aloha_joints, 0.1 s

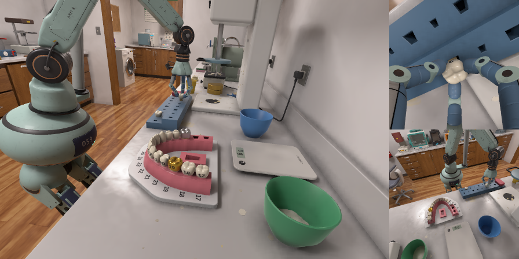R joints -28 19 103 -6 50 1, 406 222 79, 0 0 -100, 86 50 0, 25, tips 0 -20 146, 18 10 146, -17 11 146. Torso joints 244. Base. Camera 557 -659 326, -8 90 -43, 99 12 7
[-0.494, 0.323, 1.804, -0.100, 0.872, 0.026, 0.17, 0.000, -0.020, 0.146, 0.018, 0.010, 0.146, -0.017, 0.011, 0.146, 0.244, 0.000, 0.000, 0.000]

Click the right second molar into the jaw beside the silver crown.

[-0.495, 0.285, 1.771, -0.096, 0.946, 0.019, 0.07, 0.000, 0.004, 0.133, -0.012, -0.007, 0.126, 0.013, -0.007, 0.125, 0.244, 0.000, 0.000, 0.000]
